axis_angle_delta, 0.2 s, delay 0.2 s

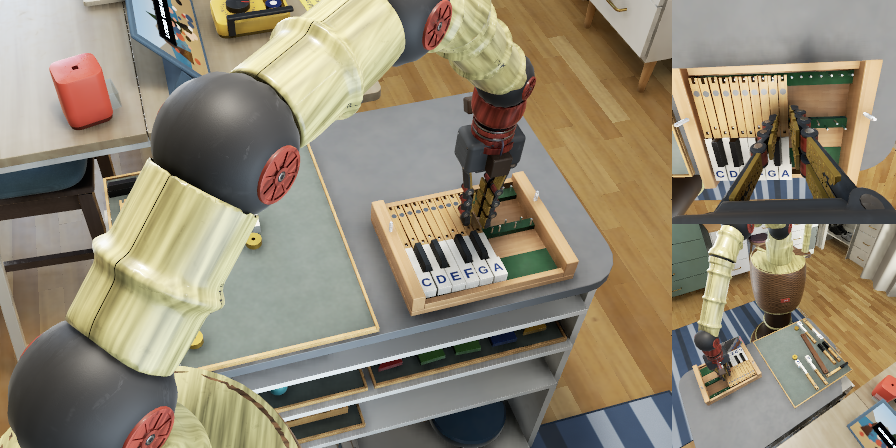R 614 -415 780, 0 1 -100, 29 -96 -1, 17. Base. Camera -278 -196 1754, 66 1 -75, 2 -100 1

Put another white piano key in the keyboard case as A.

position: 0.1 0.2 2.0; rotation: -0.19 -0.30 0.94 1.1
